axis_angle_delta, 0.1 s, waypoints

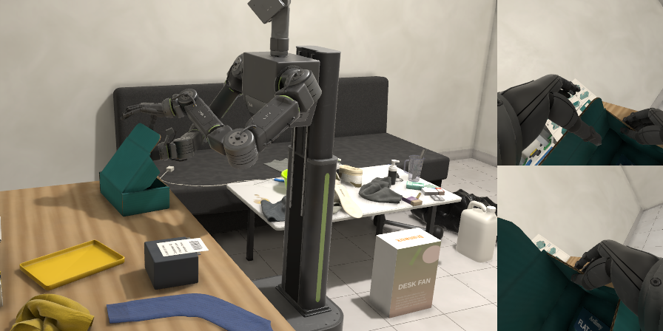R 568 -110 900, 90 43 -12, 42 -90 -6, 0, tips 13 32 104, 18 43 104, 1 45 107, -11 44 103, -23 48 91. L 542 -68 1019, 51 -27 -82, -73 36 -58, 81, tips 13 11 103, 17 -87 105, 3 -90 105, -10 -90 102, -24 -88 86. Base. Camera 1012 1788 1499, -41 -86 -31, -91 42 3

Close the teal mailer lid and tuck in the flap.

right position: 0.0 0.0 -0.1; rotation: 0.24 0.11 0.96 0.4; thumb: 0.1 1.9 -0.8; index: -0.1 -0.8 -0.4; middle: 0.3 -1.1 -0.6; ring: 0.1 -0.2 -0.1; little: 0.0 0.0 0.0
left position: 1.6 -0.1 -2.5; rotation: 0.55 0.73 -0.40 2.6; thumb: 0.0 0.0 0.0; index: 0.0 -0.2 0.0; middle: 0.0 0.0 0.0; ring: 0.0 0.0 0.0; little: 0.0 0.0 0.0
base: -0.1 -0.1 0.0
